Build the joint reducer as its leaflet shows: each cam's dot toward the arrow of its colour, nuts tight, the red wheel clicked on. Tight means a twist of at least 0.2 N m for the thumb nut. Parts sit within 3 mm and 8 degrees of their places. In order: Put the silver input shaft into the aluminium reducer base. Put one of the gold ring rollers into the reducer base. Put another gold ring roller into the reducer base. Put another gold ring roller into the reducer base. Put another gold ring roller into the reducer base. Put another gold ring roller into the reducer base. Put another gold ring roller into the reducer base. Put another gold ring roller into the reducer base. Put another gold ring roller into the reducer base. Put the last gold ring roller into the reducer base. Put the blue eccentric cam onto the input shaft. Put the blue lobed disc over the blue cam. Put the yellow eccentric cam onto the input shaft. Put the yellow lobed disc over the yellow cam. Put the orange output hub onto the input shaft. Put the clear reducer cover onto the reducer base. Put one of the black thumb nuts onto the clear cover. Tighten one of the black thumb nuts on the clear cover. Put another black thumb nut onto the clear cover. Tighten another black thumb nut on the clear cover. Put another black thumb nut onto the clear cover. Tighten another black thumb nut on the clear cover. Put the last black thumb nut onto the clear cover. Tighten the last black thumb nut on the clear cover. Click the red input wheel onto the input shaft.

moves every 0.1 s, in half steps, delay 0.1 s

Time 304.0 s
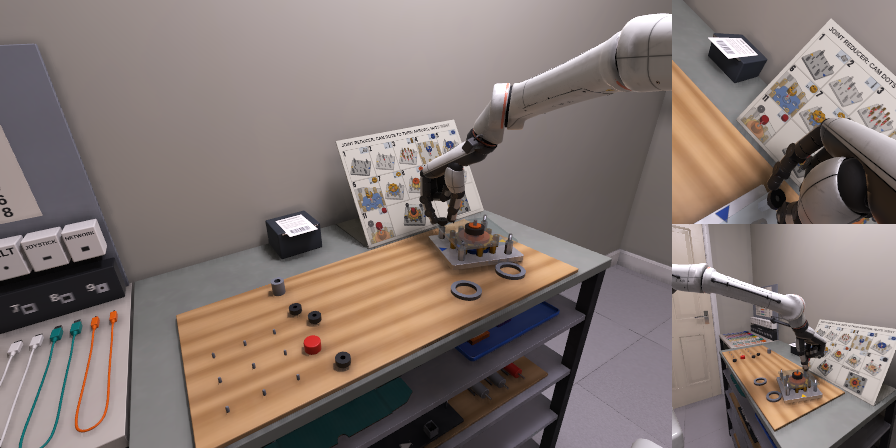C525 R557592449504600497435505576001t507551677i535582678m509563598r486559588l469558579e592504329

Rt512504498i493496497
Rt512505498i493495497
Rt511506498i493494498
Rt510507498i495493498
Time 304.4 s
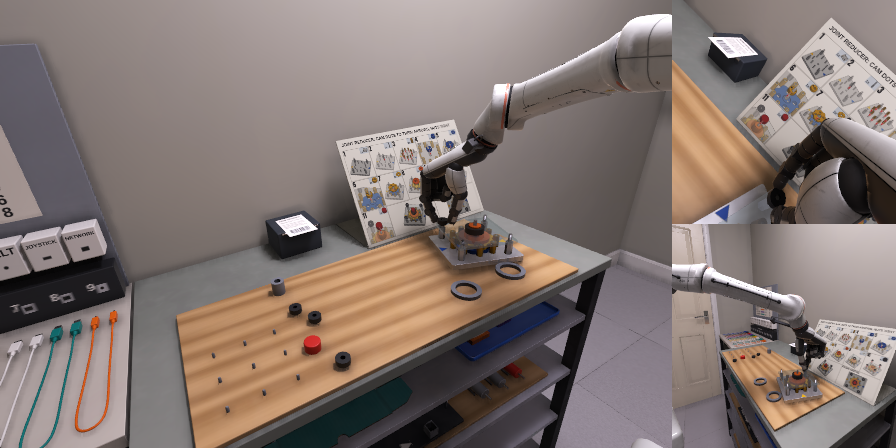C525 R557593449504600497435505576008t516546676i526587678m509563598r486559588l469558579e592504329

Rt505499500i496501500
Rt503496500i498504500
Rt502495500i500505500
Rt498497500i504504500
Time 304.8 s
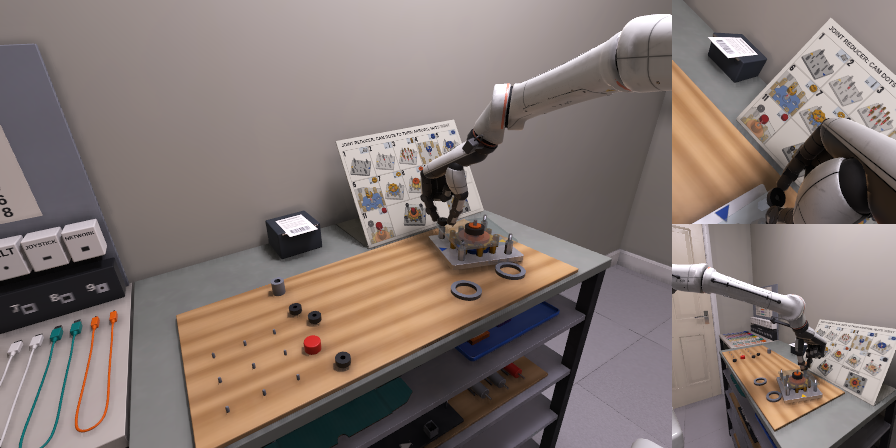C525 R557593449504600497435505576013t521542677i522590678m510563598r486559588l469558579e592504329

Rt490500500i510500500
Rt484505500i515495500
Rt484509500i515492500
Rt490509500i508491500
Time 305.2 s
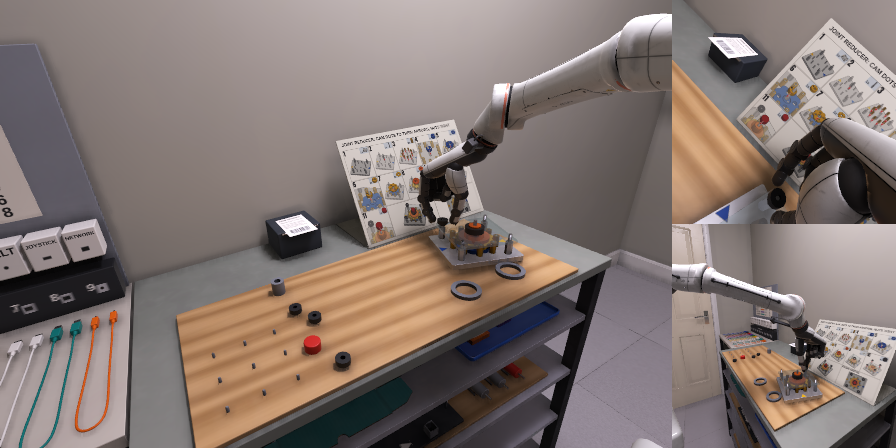C525 R557593449504600497435505576009t506545677i537587678m509563598r486559588l469558579e592504329

Rt499509499i501491499
Rt506510499i496490498
Rt508509499i495491498
Rt507504500i495495499
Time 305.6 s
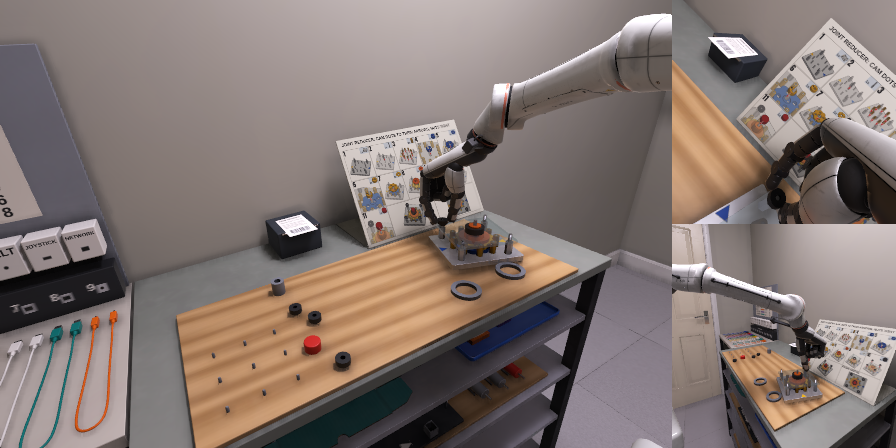C525 R557593449504600497435505576000t505553676i538580678m509563598r486559588l469558579e592504329

Rt507503500i495496498
Rt509503499i495496497
Rt510503499i494496498
Rt511503499i493496498
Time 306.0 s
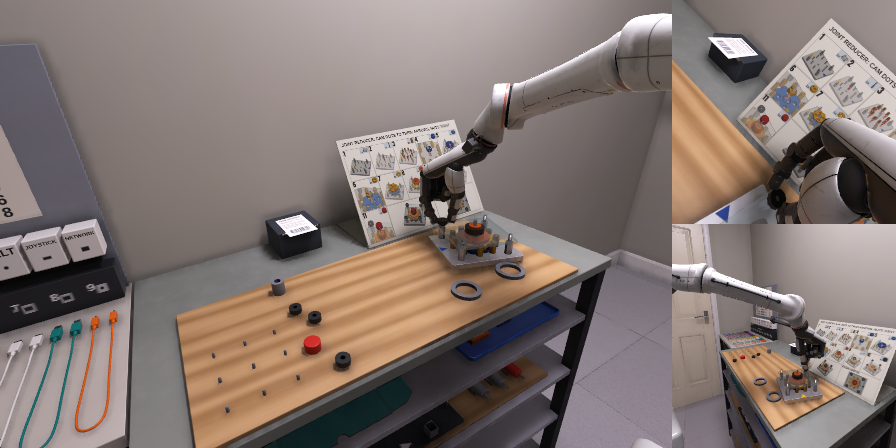C525 R557593449504600497435505576002t508550676i534583678m509563598r486559588l469558579e592504329

Rt512504498i492496498
Rt512505498i493494497
Rt511507497i494493497
Rt509508498
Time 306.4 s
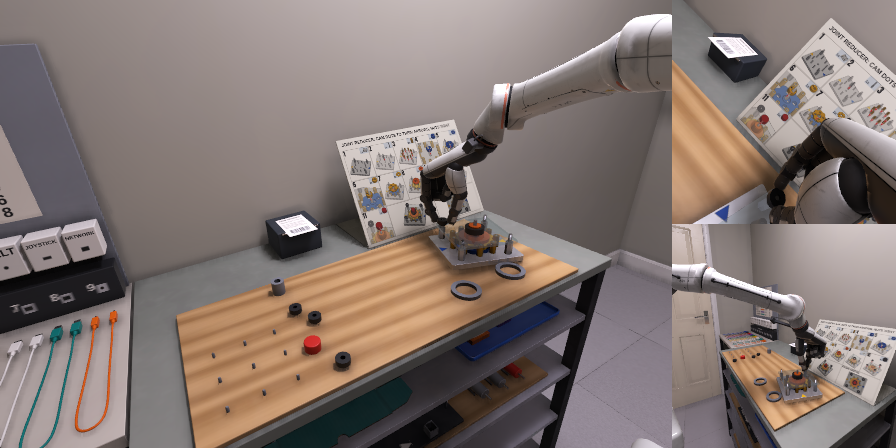C525 R557593449504600497435505576008t518546677i524587678m509563598r486559588l469558579e592504329

Rt504498500i498502500
Rt502495500i500505500
Rt499495500i502505500
Rt493498500i507502500
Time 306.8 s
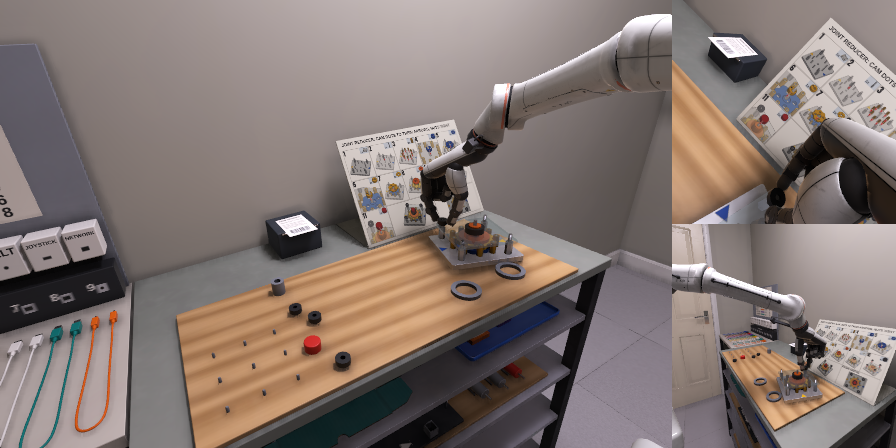C525 R557593449504600497435505576014t521541677i523591678m509563598r486559588l469558579e592504329

Rt485503500i513498500
Rt483508500i516493500
Rt487510500i511491500
Rt496509499i504491499
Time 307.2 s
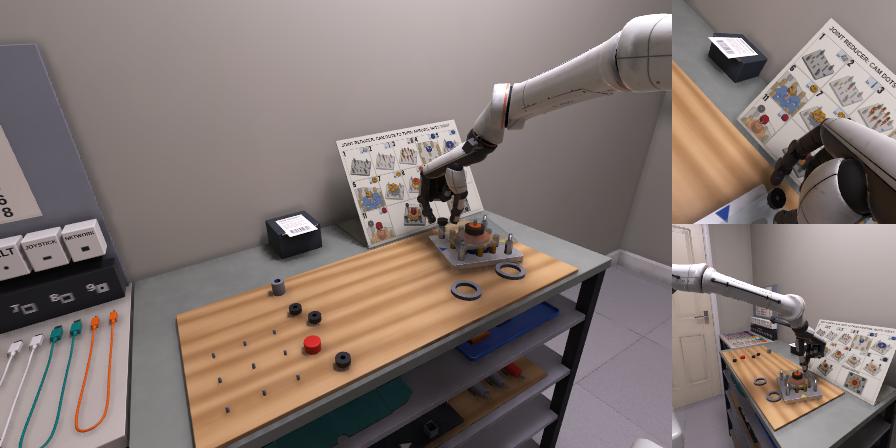C525 R557593449504600497435505576006t503547677i540586678m509563598r486559588l469558579e592504329

Rt504510499i497491498
Rt508509499i495491498
Rt508505500i496494499
Rt507504500i496495499
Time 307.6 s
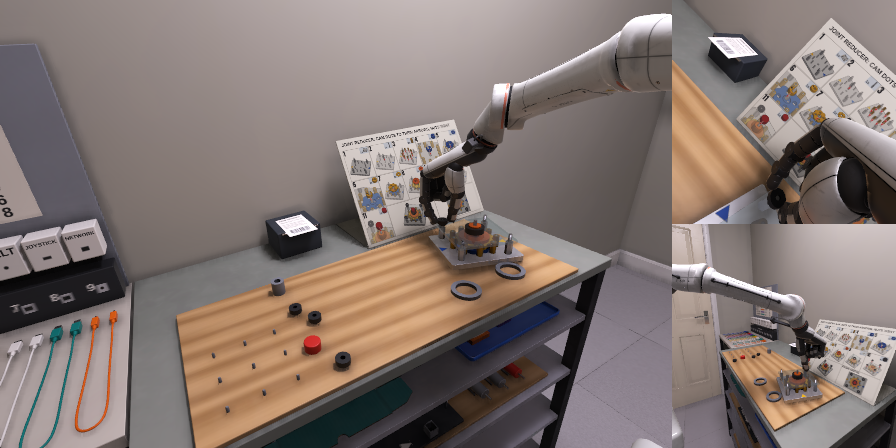C525 R557592449504600497435505576000t505553676i538580678m509563598r486559588l469558579e592504329

Rt507503500i496495498
Rt508503500i496495498
Rt509503499i496495497
Rt509504499i495495498
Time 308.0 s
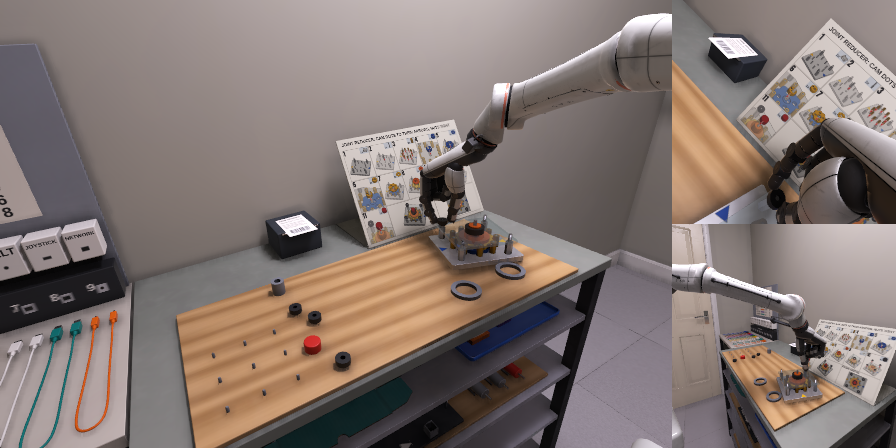C525 R557592449504600497435505576001t508551677i535583678m509563598r486559588l469558579e592504329

Rt509504498i494495497
Rt509505499i495495498
hold
Rt502498500i499501500
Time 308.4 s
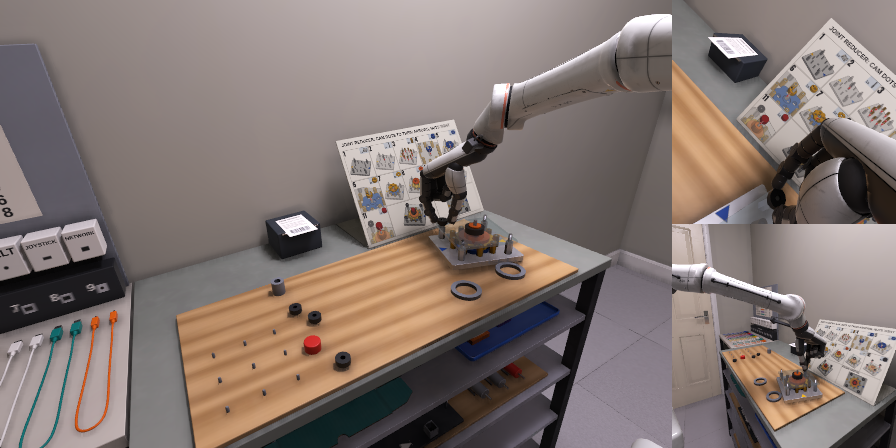C525 R557593449504600497435505576006t512548677i530586678m509563598r486559588l469558579e592504329

Rt500495500i501504500
Rt499495500i502505500
Rt497497500i504502500
R501498498t493502500i506499500
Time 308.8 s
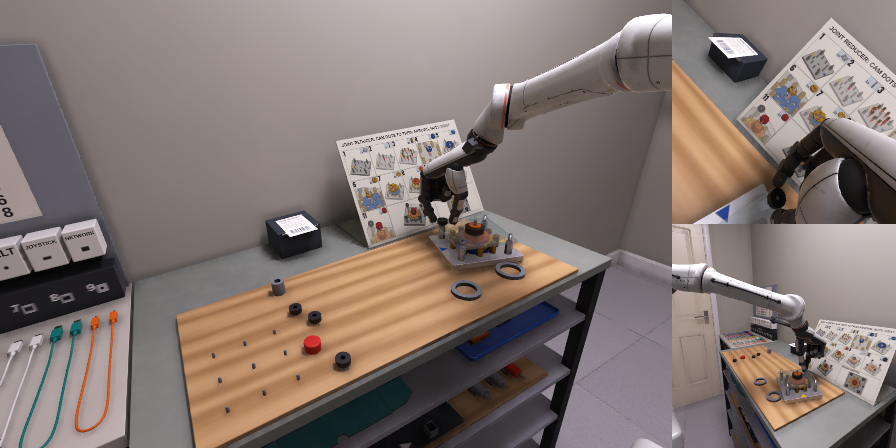C525 R557593449504600497435505576013t512543677i532590678m509563598r486559588l469558579e592504329

Rt491505500i508495500
Rt491507500i507494500
Rt497507499i504493499
Rt503508499i498492498
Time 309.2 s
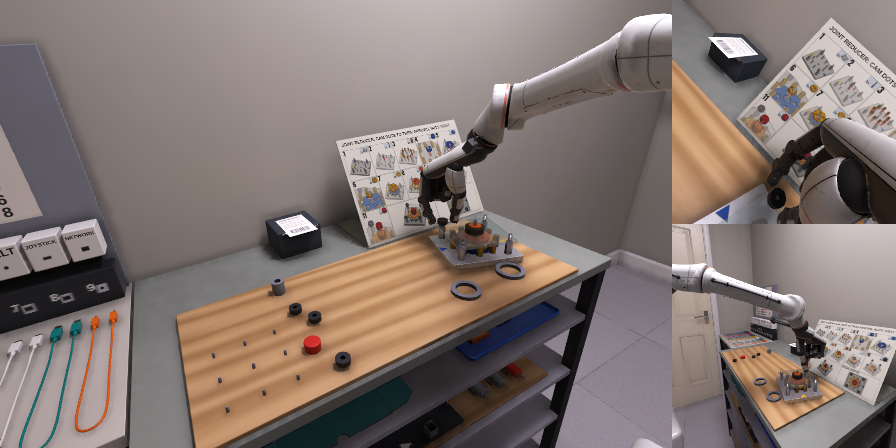C525 R557593449504600497435505576003t501549677i541584678m509563598r486559588l469558579e592504329

Rt508509499i495491498
Rt509506500i495493499
Rt507504500i496495499
hold
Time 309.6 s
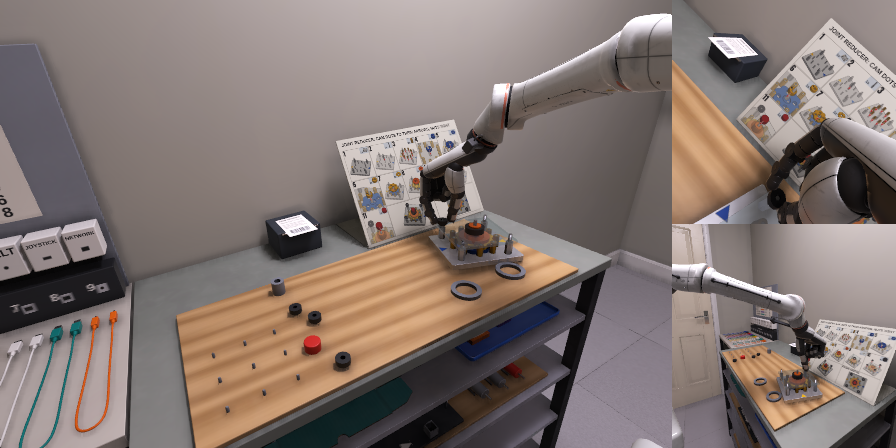C525 R557592449504600497435505576000t506553676i537580678m509563598r486559588l469558579e592504329

hold
hold
hold
Ri497495498
Rt507504500
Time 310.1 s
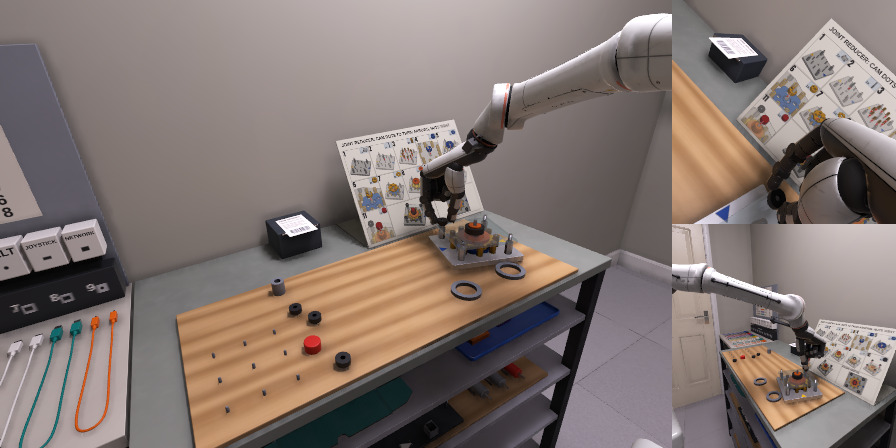C525 R557592449504600497435505576000t506553676i537581678m509563598r486559588l469558579e592504329

hold
Rt506506499i498493498
Rt502503499i499496498
Rt498498500i502501499
